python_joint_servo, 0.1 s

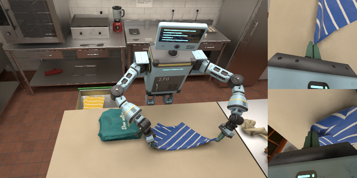R joints 90 44 -95 85 88 -50 -53, 566 -216 888, 25 34 -91, -97 1 -26, 4. L joints 99 49 -112 75 -60 42 -85, 573 298 886, 23 -44 -87, -96 2 -26, 2. Torso joints 491. Base. Camera 1169 -465 2004, -74 11 -67, 12 99 3
right.servo_j([1.565, 0.776, -1.664, 1.482, 1.527, -0.864, -0.930])
right.gripper.move(0.004)
left.servo_j([1.721, 0.856, -1.954, 1.310, -1.049, 0.742, -1.486])
left.gripper.move(0.002)
torso.move(0.491)
base.move(0.000, 0.000, 0.000)

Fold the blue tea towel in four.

right.servo_j([1.567, 0.776, -1.667, 1.488, 1.514, -0.863, -0.919])
right.gripper.move(0.020)
left.servo_j([1.721, 0.856, -1.954, 1.311, -1.050, 0.741, -1.486])
left.gripper.move(0.003)
